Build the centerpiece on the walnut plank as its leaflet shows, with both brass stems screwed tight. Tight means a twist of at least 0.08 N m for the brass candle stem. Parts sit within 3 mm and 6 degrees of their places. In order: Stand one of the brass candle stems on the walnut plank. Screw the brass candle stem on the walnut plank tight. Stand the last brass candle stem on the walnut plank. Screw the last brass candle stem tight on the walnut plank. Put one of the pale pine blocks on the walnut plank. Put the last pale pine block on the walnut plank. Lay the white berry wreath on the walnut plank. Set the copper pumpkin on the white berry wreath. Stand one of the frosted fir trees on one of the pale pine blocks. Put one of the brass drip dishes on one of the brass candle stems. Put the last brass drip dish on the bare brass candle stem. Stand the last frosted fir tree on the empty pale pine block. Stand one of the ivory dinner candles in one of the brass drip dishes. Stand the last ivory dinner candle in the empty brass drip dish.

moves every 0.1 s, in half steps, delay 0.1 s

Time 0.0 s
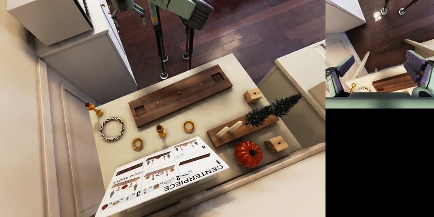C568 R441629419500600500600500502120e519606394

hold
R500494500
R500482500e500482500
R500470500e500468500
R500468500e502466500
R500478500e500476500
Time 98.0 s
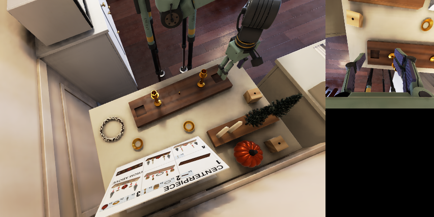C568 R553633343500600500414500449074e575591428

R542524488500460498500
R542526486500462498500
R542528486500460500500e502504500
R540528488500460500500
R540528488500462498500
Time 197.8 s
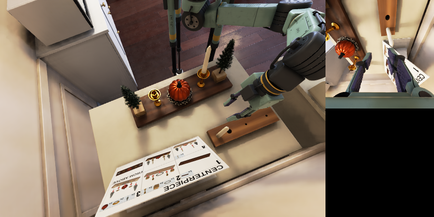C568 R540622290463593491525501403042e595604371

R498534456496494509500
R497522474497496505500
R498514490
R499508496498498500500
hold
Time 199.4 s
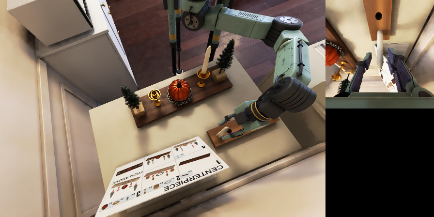C568 R540645284460591488528500404042e598617371

hold
hold
R500498500500500500466
hold
hold
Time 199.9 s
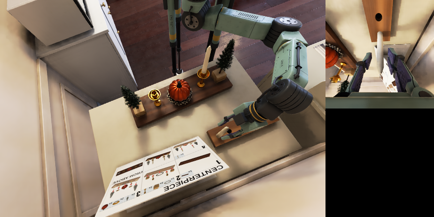C568 R540646284460591488528500404037e598618371

hold
hold
hold
hold
hold
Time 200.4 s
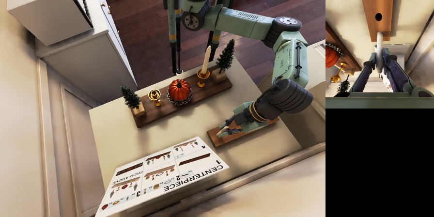C568 R540646284460591488528500404016e598618371

R500498500
R500490500
R500478500
R500464500
R500454500
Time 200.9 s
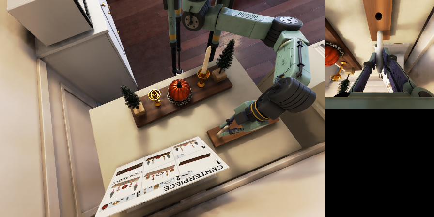C568 R540641284460591488528500404016e597616370

R500460502
R500472500e498482502
R500486500e498486500
R500492500
hold
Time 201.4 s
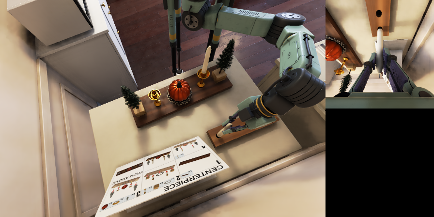C568 R540635284460591488528500404016e596612370

hold
hold
R491494506
R476484515
R455468529500498500500
R436456539500496500500e500474508
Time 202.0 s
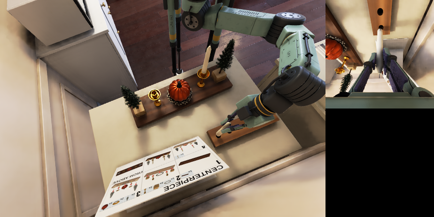C568 R537632286460591488529500404016e596610370

R424450547500494502500e495462505
R414448551500490502500e493458505
R409452556500488502500e491458504
R409458556500488502500e485458499
R407462559500490502500e483460495
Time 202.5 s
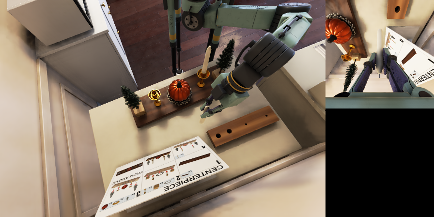C568 R515620299461591484537500407016e594599371

R407466559500490502500e478458492
R404468561500490502500
R404470561500490500500e466472470
R404470561500492500500e458488453
R407472559500492502500e451492448
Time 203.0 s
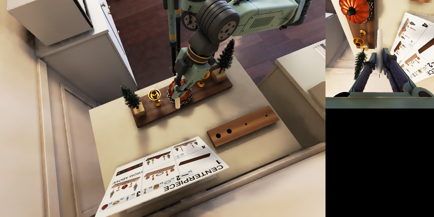C568 R490611315463591480545499411016e586590365

R411476556500490502500e444496444
R422482552500492502500e447488455
R442490538500494502500e457494466
R464498523e465508468
R482502512502498502500e481514477
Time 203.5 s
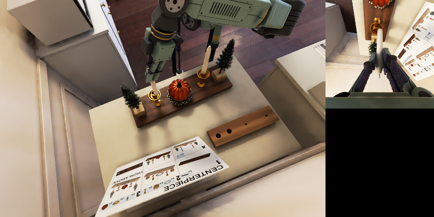C568 R471606328464590477552499414016e573589354

R493502503
R498502502
hold
R500500500
hold
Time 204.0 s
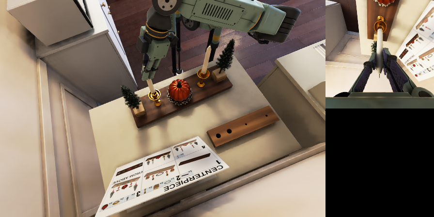C568 R469607329463590478552501415016e573590353

hold
Re505478517
Re513458536
Re515450544
Re510454541
hold
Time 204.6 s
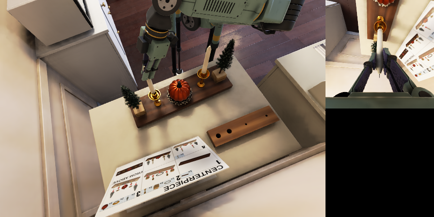C568 R469607329463590478552500415016e575581360

hold
hold
R500510500
R500518500e502518487
R500524498e501528482
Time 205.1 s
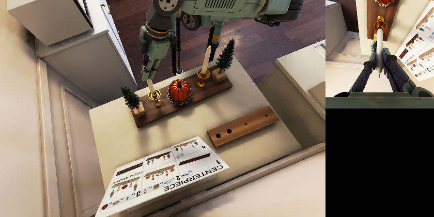C568 R469608329463590478552501415016e575582360

R500524500e500530480
R500526500e499538476
R500528500e499544472
R500524500e499532482
R500512500e498514492
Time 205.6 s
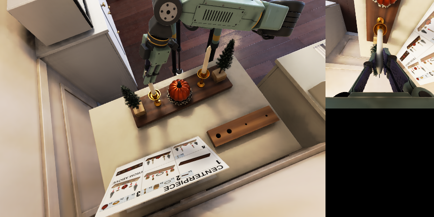C568 R469615329463590478552501415016e576591354

R500504500
hold
hold
R500500500500500500520
hold
hold
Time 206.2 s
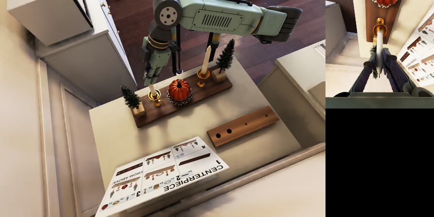C568 R469616329463590478552501415017e575592354

hold
hold
hold
R500494500
R500480500
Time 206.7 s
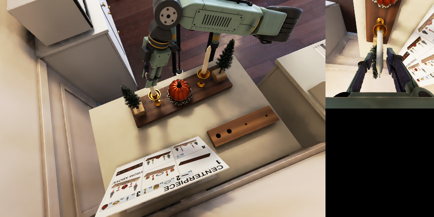C568 R469616329463590478552501415036e575591354

R502454502500500500540
R507426505500500500540e483482497
R523414516500500500540e487490496
R546416530500500500540
R565434542500500498536
